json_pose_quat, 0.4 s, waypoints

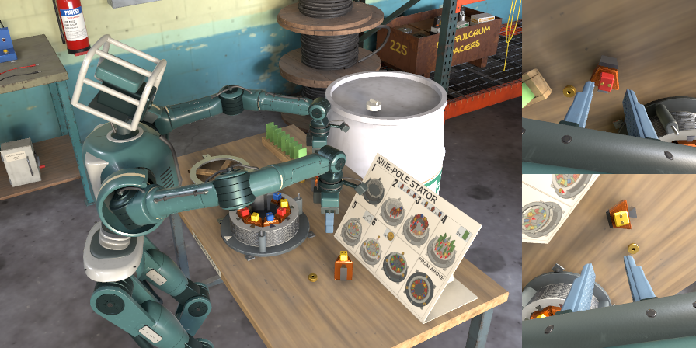R 572 -212 169, 0 0 -100, -23 -97 0, 39. L 628 183 123, 1 0 -100, -24 -97 0, 39. Base. Camera 279 -1450 1130, 7 85 -53, 99 -12 -5
{"right": {"position": [0.572, -0.212, 0.169], "rotation": [0.001, -0.993, 0.117, 0.002], "gripper": 0.039}, "left": {"position": [0.628, 0.183, 0.123], "rotation": [0.000, 0.992, -0.123, 0.006], "gripper": 0.039}, "base": [0.000, 0.000, 0.000]}

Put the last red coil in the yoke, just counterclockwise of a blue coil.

{"right": {"position": [0.606, -0.251, 0.125], "rotation": [-0.003, -0.994, 0.109, 0.000]}, "left": {"position": [0.628, 0.183, 0.122]}}
